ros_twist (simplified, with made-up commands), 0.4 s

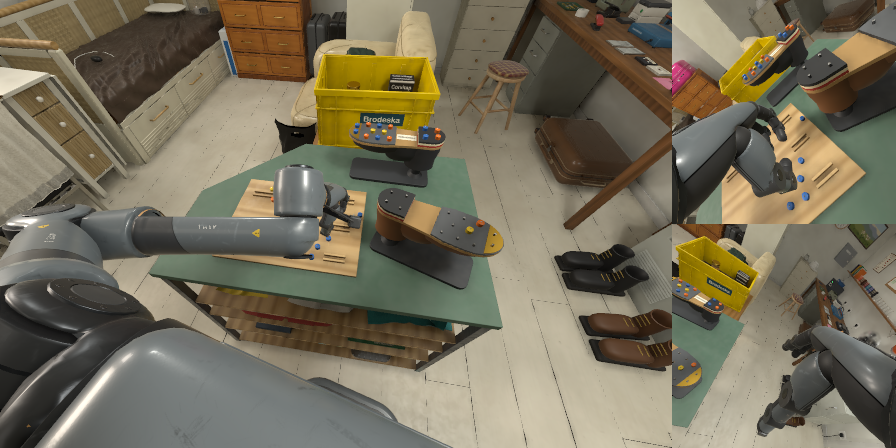R 505 -335 1282, 0 0 -100, 100 0 0, 96, tips 17 -13 122, 29 106 123, 6 107 125, -18 107 121. L 459 165 896, 0 1 -100, -100 -4 0, 14, tips 17 -25 108, 26 -67 109, 6 -44 75, -13 -40 66. Base. Head 21 53. Camera 120 27 1367, 57 22 -79, 36 -93 0

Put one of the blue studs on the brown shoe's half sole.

right_twist: {linear: {x: 0.000, y: 0.000, z: 0.000}, angular: {x: 0.00, y: 0.00, z: 0.00}}
right_gripper: {position: 0.096}
right_thumb: {thumb_x: 0.000, thumb_y: 0.000, thumb_z: 0.000}
right_index: {index_x: 0.000, index_y: 0.000, index_z: 0.000}
right_middle: {middle_x: 0.000, middle_y: 0.000, middle_z: 0.000}
right_ring: {ring_x: 0.000, ring_y: 0.000, ring_z: 0.000}
left_twist: {linear: {x: -0.057, y: 0.191, z: -0.179}, angular: {x: 0.02, y: 0.01, z: -0.07}}
left_gripper: {position: 0.014}
left_thumb: {thumb_x: 0.000, thumb_y: 0.000, thumb_z: 0.000}
left_index: {index_x: 0.000, index_y: 0.000, index_z: 0.000}
left_middle: {middle_x: 0.000, middle_y: 0.000, middle_z: 0.000}
left_ring: {ring_x: 0.000, ring_y: 0.000, ring_z: 0.000}
cmd_vel: {linear: {x: 0.000, y: 0.000}, angular: {z: 0.000}}
head: {pan: 0.00, tilt: 0.00}
